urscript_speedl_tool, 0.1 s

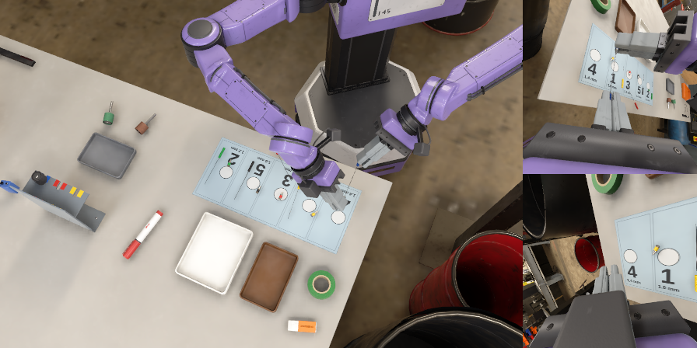R 93 1064 358, 48 79 -37, -73 60 33, 6. L 157 1059 460, -68 65 -35, -74 -59 34, 5. Camera 1152, -7 92 38, 100 7 0

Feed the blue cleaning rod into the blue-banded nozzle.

speedl(in_tool([0.000, 0.000, 0.000, 0.00, 0.00, 0.00]), a=5) # right
rq_move(255) # right
speedl(in_tool([0.000, 0.000, 0.000, 0.00, 0.00, 0.00]), a=5) # left
rq_move(255) # left
